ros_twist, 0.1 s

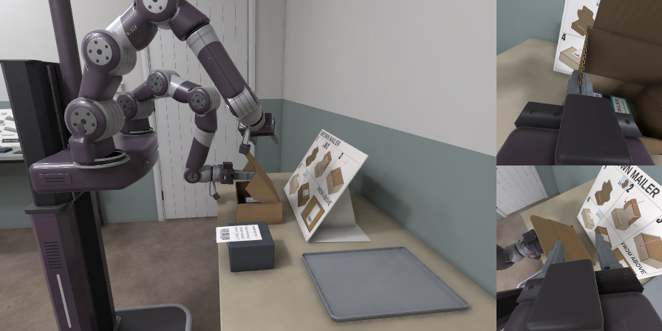R 509 -77 281, 41 71 -57, 90 -42 11, 60. L 488 91 105, 99 3 -10, 3 -100 1, 6. Base. Camera 347 -927 459, 12 95 -29, 99 -13 0

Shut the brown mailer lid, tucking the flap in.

right_twist: {linear: {x: 0.024, y: 0.158, z: -0.021}, angular: {x: -0.22, y: 0.19, z: 0.63}}
right_gripper: {position: 0.060}
left_twist: {linear: {x: 0.000, y: 0.000, z: 0.000}, angular: {x: 0.00, y: 0.00, z: 0.00}}
left_gripper: {position: 0.000}
cmd_vel: {linear: {x: 0.000, y: 0.000}, angular: {z: 0.00}}
